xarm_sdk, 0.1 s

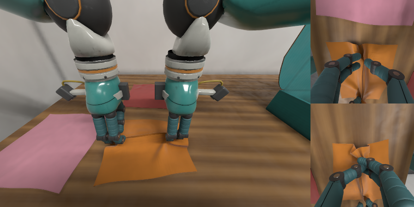R 366 -45 848, 0 0 -100, -100 1 0, 0, tips 0 2 142, 12 -2 144, -12 4 147. L 367 92 846, -1 0 -100, 100 0 -1, 7, tips 0 13 143, 12 -10 147, -12 -11 147. Base. Head 0 35. Camera 196 0 1055, 82 0 -57, 0 -100 0
right.set_servo_cartesian([366.2, -45.2, 847.6, -179.7, 0.1, -90.5])
right.set_gripper_position(0)
right.move_thumb(0.0, 2.0, 142.4)
right.move_index(11.5, -2.2, 144.1)
right.move_middle(-11.5, 4.0, 147.2)
left.set_servo_cartesian([367.5, 91.6, 845.9, -179.7, -0.1, 89.8])
left.set_gripper_position(44)
left.move_thumb(0.0, 12.8, 143.5)
left.move_index(11.5, -10.4, 146.9)
left.move_middle(-11.5, -11.3, 147.2)
base.move(0.0, 0.0, 0.0)
head.move(-0.1, 35.0)

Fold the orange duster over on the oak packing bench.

right.set_servo_cartesian([366.2, -45.3, 847.4, -179.8, 0.1, -90.5])
right.move_thumb(0.0, 19.3, 130.9)
right.move_index(11.5, -14.3, 137.1)
right.move_middle(-11.5, -15.8, 135.7)
left.set_servo_cartesian([368.5, 90.6, 841.9, -179.6, -0.1, 89.8])
left.set_gripper_position(281)
left.move_thumb(0.0, 30.7, 144.1)
left.move_index(11.5, -29.4, 147.9)
left.move_middle(-11.5, -28.9, 147.8)
base.move(0.0, -0.2, 0.0)
